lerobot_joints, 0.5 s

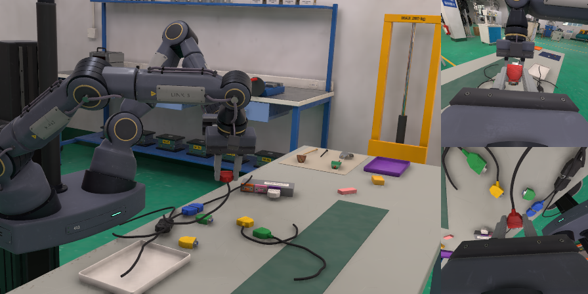R joints -22 60 14 41 -10 94 80, 548 66 124, -23 24 -94, -73 -68 0, 33. L joints 51 17 45 121 91 42 -145, 498 128 199, 64 -76 -10, -77 -64 0, 33. Torso joints 387. Camera 1237 -935 480, -56 79 -23, 81 59 4
{"right_j1.pos": -22.0, "right_j2.pos": 60.4, "right_j3.pos": 13.5, "right_j4.pos": 40.7, "right_j5.pos": -10.2, "right_j6.pos": 93.9, "right_j7.pos": 80.1, "right_grip.pos": 30, "left_j1.pos": 50.7, "left_j2.pos": 17.4, "left_j3.pos": 44.8, "left_j4.pos": 121.1, "left_j5.pos": 90.7, "left_j6.pos": 41.7, "left_j7.pos": -144.8, "left_grip.pos": 30, "t1.pos": 387.5}

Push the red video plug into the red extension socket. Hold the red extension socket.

{"right_j1.pos": -20.2, "right_j2.pos": 60.1, "right_j3.pos": 15.5, "right_j4.pos": 43.3, "right_j5.pos": -5.9, "right_j6.pos": 91.7, "right_j7.pos": 83.0, "right_grip.pos": 0, "left_j1.pos": 50.4, "left_j2.pos": 22.4, "left_j3.pos": 45.5, "left_j4.pos": 121.7, "left_j5.pos": 97.4, "left_j6.pos": 44.5, "left_j7.pos": -154.5, "left_grip.pos": 0, "t1.pos": 387.5}
